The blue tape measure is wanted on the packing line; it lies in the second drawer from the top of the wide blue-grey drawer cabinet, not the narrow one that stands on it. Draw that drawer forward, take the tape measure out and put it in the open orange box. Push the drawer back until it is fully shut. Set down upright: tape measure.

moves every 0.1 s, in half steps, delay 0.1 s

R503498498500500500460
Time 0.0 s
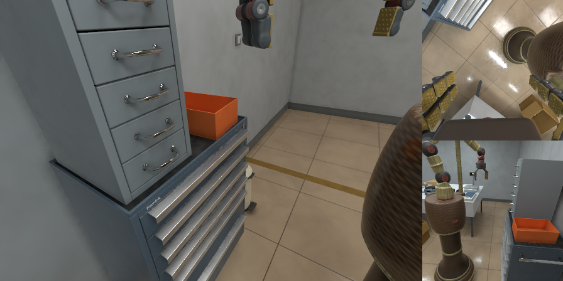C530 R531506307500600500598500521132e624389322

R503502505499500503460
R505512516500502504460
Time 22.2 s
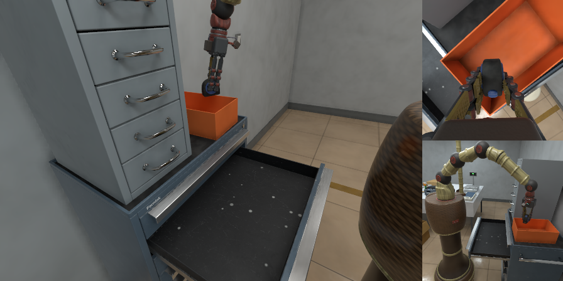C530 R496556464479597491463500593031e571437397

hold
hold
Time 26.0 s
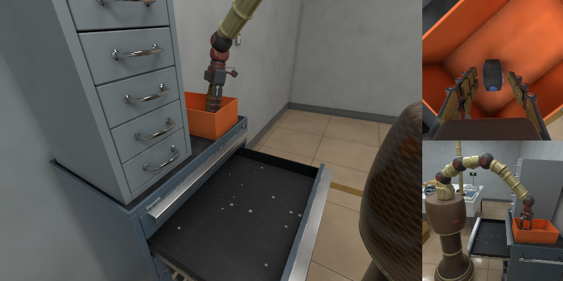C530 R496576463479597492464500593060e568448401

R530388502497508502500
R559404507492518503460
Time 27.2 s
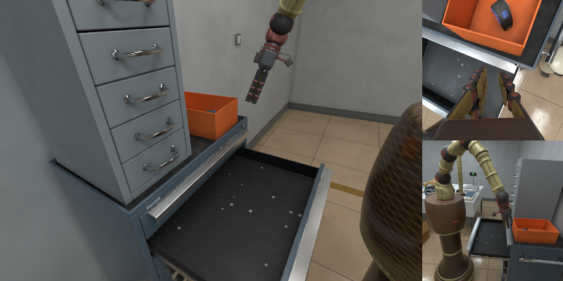C530 R546572449461591486523525594010e599425398

R592550436484536505500
R592548436484536505500
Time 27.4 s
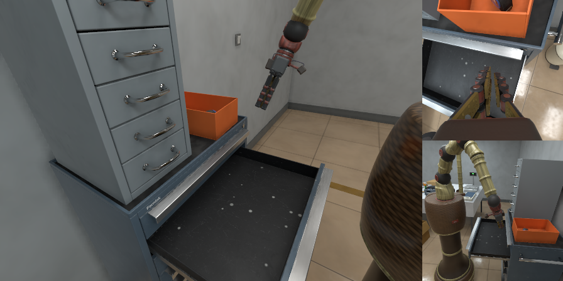C530 R553576444458590486532529590000e605426399

R591548434484536505500
R592548436484536505500e553522520
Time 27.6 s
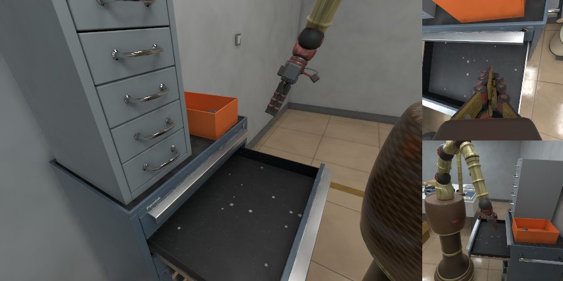C530 R562581438454588486542535584000e610427400

R592548436484536505500e556526521
R592550436484536505500e561534525
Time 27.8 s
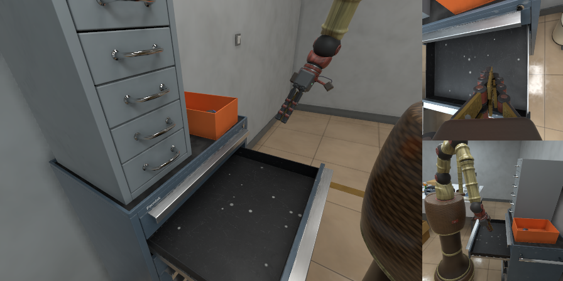C530 R573587430450586488554541574000e616429401

R592552436484536505500
R593548438484536505500
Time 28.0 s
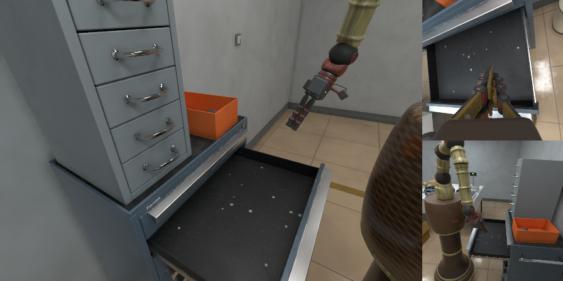C530 R580591425448585489560545566000e623433403

R592548436484536505500
R592548436484536505500
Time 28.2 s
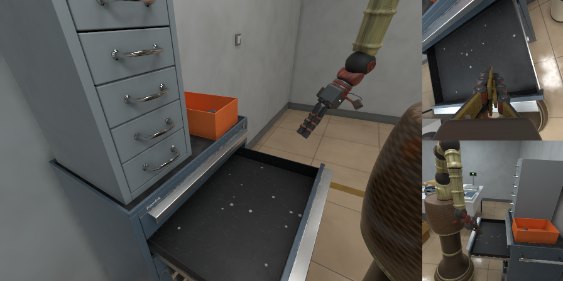C530 R589596419445583492566550556000e631437404

R592550436484538505500
R591550439483538504500
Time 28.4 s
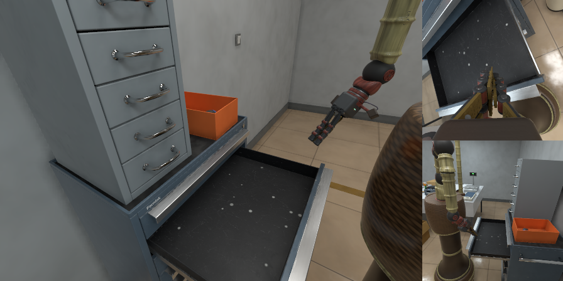C530 R598601413442581494571554544000e641442404

R589554438483536504500
R583558444483536504500
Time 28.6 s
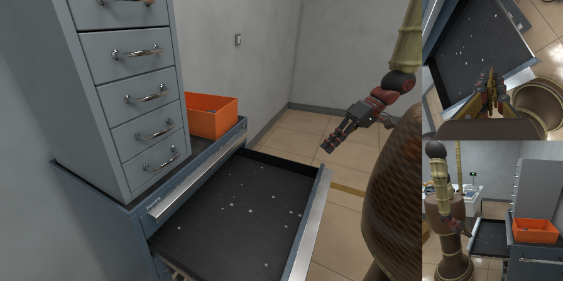C530 R607606407440580498575558531000e652448404

R570570453483538504500
R551580465483538504500
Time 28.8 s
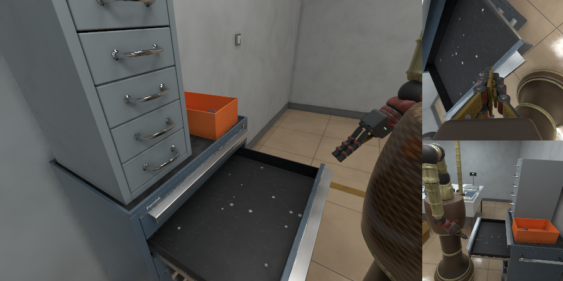C530 R615613401438578501577561518000e663456403

R529586479486534504500
R512582490488530503500
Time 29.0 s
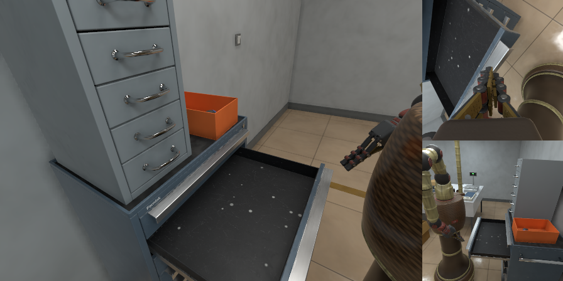C530 R620621398436577505577564504000e669466403

R502564499491522501500
R496544500494514499500
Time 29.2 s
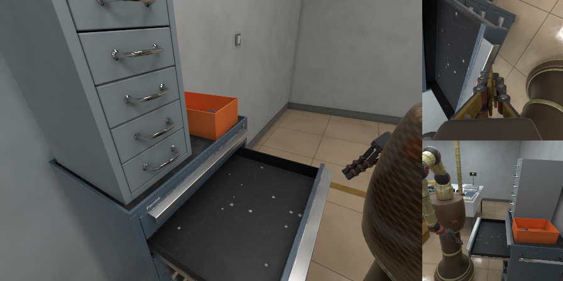C530 R621629398436576508576565494000e672474404

R497520502
R497504499499504498500
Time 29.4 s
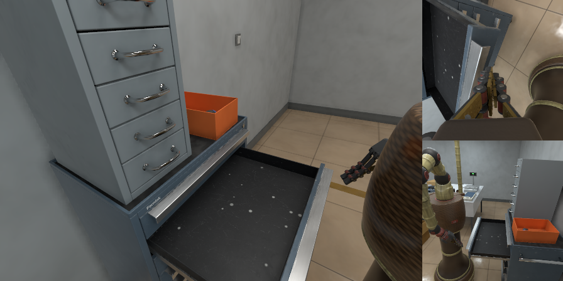C530 R620634398436576509576565490000e671477404

Re500500507
hold
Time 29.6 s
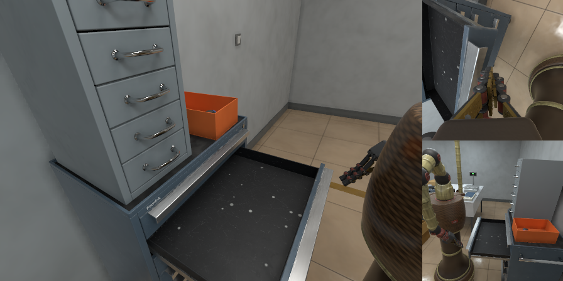C530 R620634398436576509576564489000e671477404

R501498497
hold
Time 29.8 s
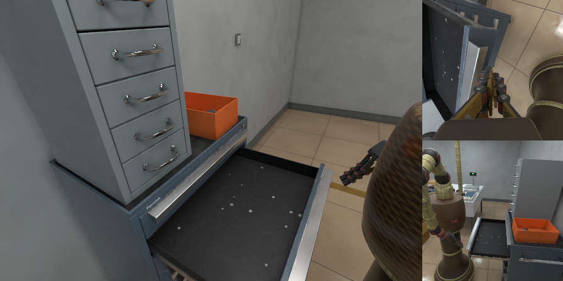C530 R621634398436576509576564489000e672477404

R493498500
R482498509
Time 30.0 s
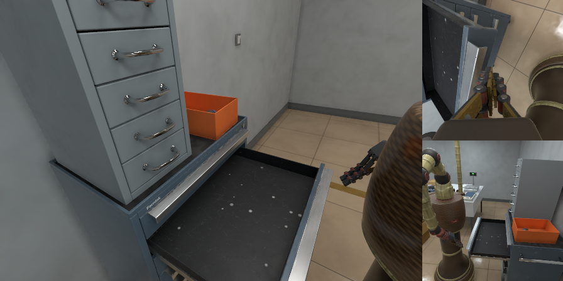C530 R621634398436577509576564489000e671477405

R470498517
R464498521
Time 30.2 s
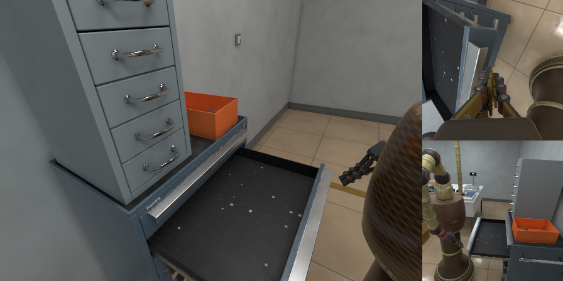C530 R618634400436577509576564489000e668477406

R459498524
R453498528
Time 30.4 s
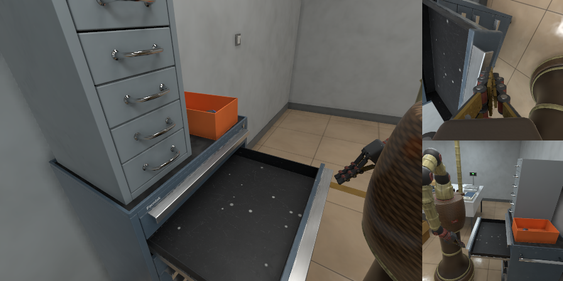C530 R614634402437577509576564489000e663477408

R442498535
R429498545
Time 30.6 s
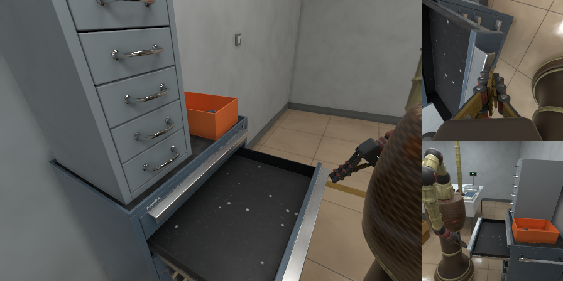C530 R611634405437577509576564489000e656477410

R416498554
R406496558
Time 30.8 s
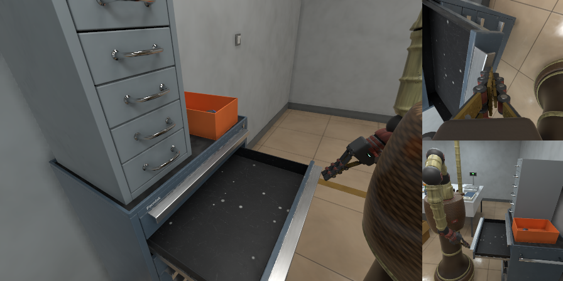C530 R601634411437577509576564489000e646477412

R403496560
R405494559
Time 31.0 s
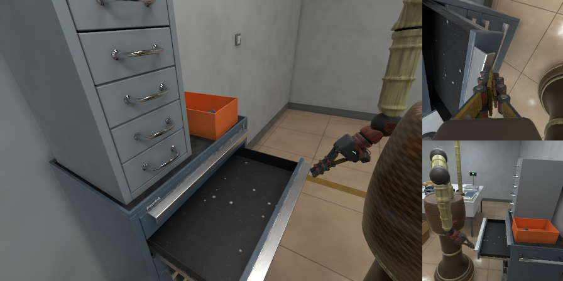C530 R594634416437577509576564489000e636476414

R405494559e410504515
R405494559e413506516
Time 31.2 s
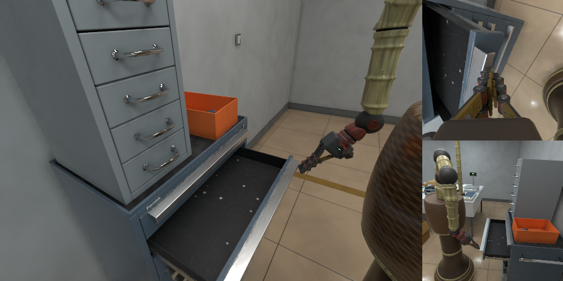C530 R585634422437577509576563489000e626476415

R406494561
R406496561501498502500
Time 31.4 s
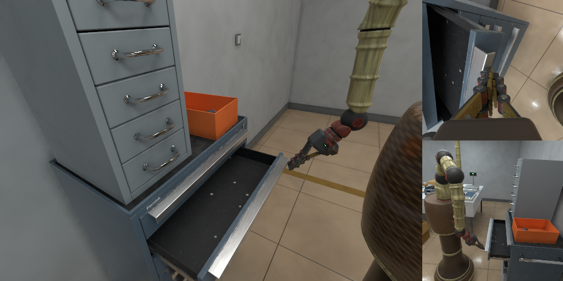C530 R573634429437577509576563489000e618476416

R406494561
R406496561
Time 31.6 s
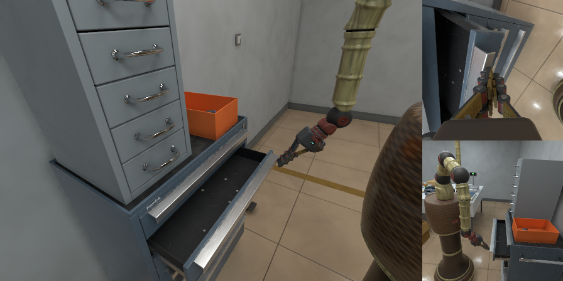C530 R566634434437577509576564489000e610477416

R414494555
R424494549
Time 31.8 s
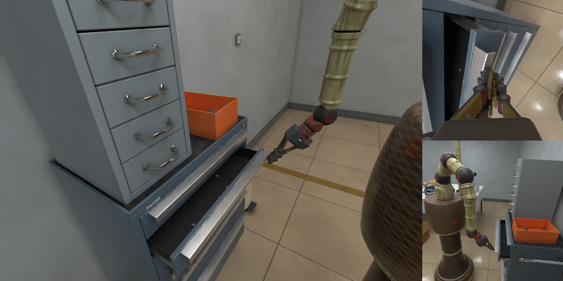C530 R556634440437577509576564489000e604478416

R441494538
R455496529
